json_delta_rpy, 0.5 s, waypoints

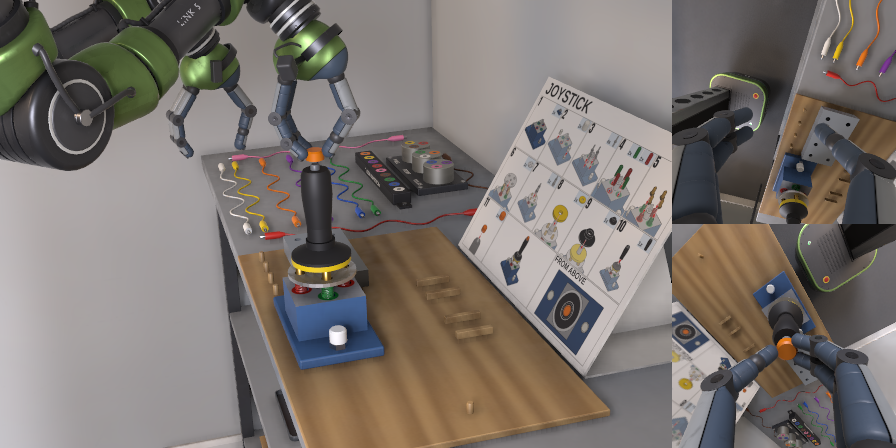R 488 82 266, 0 -2 -100, -88 47 -1, 15, tips 0 -15 145, 12 17 146, -12 17 147. L 384 370 201, -7 -1 -100, 98 17 -7, 68, tips 0 43 145, 12 -42 146, -12 -42 147. Base. Camera 272 -991 601, 20 91 -37, 97 -23 -6

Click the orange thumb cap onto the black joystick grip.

{"right": {"position": {"x": -0.1, "y": -2.0, "z": -10.3}, "rotation": {"roll": -0.2, "pitch": 0.1, "yaw": 0.0}, "grip": 0.00, "thumb": {"thumb_x": 0.0, "thumb_y": 7.3, "thumb_z": -2.6}, "index": {"index_x": 0.0, "index_y": -7.6, "index_z": -2.7}, "middle": {"middle_x": 0.0, "middle_y": -6.0, "middle_z": -2.0}}, "left": {"position": {"x": 0.0, "y": 0.1, "z": 0.0}, "rotation": {"roll": 0.0, "pitch": 0.1, "yaw": 0.0}, "thumb": {"thumb_x": 0.0, "thumb_y": 0.5, "thumb_z": 0.0}, "index": {"index_x": 0.0, "index_y": -0.3, "index_z": 0.0}, "middle": {"middle_x": 0.0, "middle_y": -0.7, "middle_z": 0.0}}, "base": {"forward": -0.1, "left": -0.1, "turn_left": 0.0}}
